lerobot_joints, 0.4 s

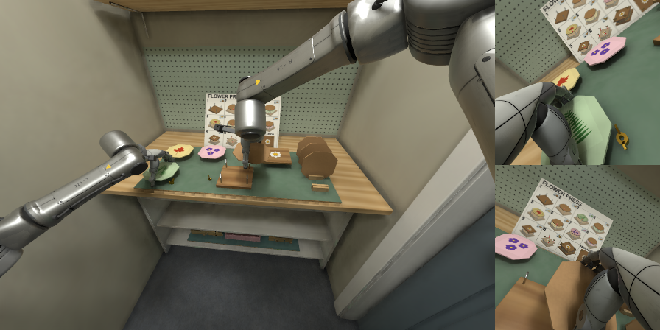R joints 131 32 -123 90 -97 49 -74, 686 5 140, 22 8 -97, 95 -25 19, 104, tips 8 -19 127, 25 125 127, 7 123 128, -11 123 126. L joints 41 62 -32 107 49 -70 39, 711 367 26, 9 -1 -100, -99 8 -10, 104, tips 7 21 128, 25 -124 128, 6 -124 128, -11 -127 123. Torso joints 516. Base. Head 1 34. Camera 141 2 454, 83 1 -56, 1 -100 0
{"right_j1.pos": 131.4, "right_j2.pos": 31.9, "right_j3.pos": -122.9, "right_j4.pos": 89.7, "right_j5.pos": -97.0, "right_j6.pos": 49.1, "right_j7.pos": -74.0, "right_grip.pos": 100, "right_thumb_x.pos": 7.8, "right_thumb_y.pos": -19.1, "right_thumb_z.pos": 127.2, "right_index_x.pos": 24.9, "right_index_y.pos": 124.7, "right_index_z.pos": 127.3, "right_middle_x.pos": 6.5, "right_middle_y.pos": 123.4, "right_middle_z.pos": 128.3, "right_ring_x.pos": -11.1, "right_ring_y.pos": 123.3, "right_ring_z.pos": 125.6, "left_j1.pos": 41.4, "left_j2.pos": 62.0, "left_j3.pos": -31.6, "left_j4.pos": 106.6, "left_j5.pos": 49.4, "left_j6.pos": -70.2, "left_j7.pos": 39.3, "left_grip.pos": 100, "left_thumb_x.pos": 7.4, "left_thumb_y.pos": 21.4, "left_thumb_z.pos": 127.6, "left_index_x.pos": 24.8, "left_index_y.pos": -124.3, "left_index_z.pos": 127.7, "left_middle_x.pos": 6.5, "left_middle_y.pos": -124.5, "left_middle_z.pos": 128.1, "left_ring_x.pos": -11.3, "left_ring_y.pos": -127.0, "left_ring_z.pos": 122.7, "t1.pos": 515.8, "forward.pos": 0.0, "left.pos": 0.0, "turn_left.pos": 0.0, "pan.pos": 0.7, "tilt.pos": 33.9}

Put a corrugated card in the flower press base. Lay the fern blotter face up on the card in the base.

{"right_j1.pos": 122.6, "right_j2.pos": 22.7, "right_j3.pos": -118.9, "right_j4.pos": 74.9, "right_j5.pos": -88.4, "right_j6.pos": 50.4, "right_j7.pos": -94.1, "right_grip.pos": 100, "right_thumb_x.pos": 6.4, "right_thumb_y.pos": -18.2, "right_thumb_z.pos": 127.8, "right_index_x.pos": 24.8, "right_index_y.pos": 122.9, "right_index_z.pos": 128.2, "right_middle_x.pos": 6.6, "right_middle_y.pos": 122.8, "right_middle_z.pos": 128.5, "right_ring_x.pos": -11.2, "right_ring_y.pos": 122.1, "right_ring_z.pos": 125.6, "left_j1.pos": 41.3, "left_j2.pos": 62.1, "left_j3.pos": -31.6, "left_j4.pos": 106.6, "left_j5.pos": 49.5, "left_j6.pos": -70.2, "left_j7.pos": 39.2, "left_grip.pos": 100, "left_thumb_x.pos": 5.3, "left_thumb_y.pos": 16.4, "left_thumb_z.pos": 129.4, "left_index_x.pos": 24.0, "left_index_y.pos": -119.4, "left_index_z.pos": 130.2, "left_middle_x.pos": 6.6, "left_middle_y.pos": -122.9, "left_middle_z.pos": 128.5, "left_ring_x.pos": -11.4, "left_ring_y.pos": -126.4, "left_ring_z.pos": 123.1, "t1.pos": 515.9, "forward.pos": 0.1, "left.pos": -0.1, "turn_left.pos": 0.0, "pan.pos": 0.7, "tilt.pos": 33.9}
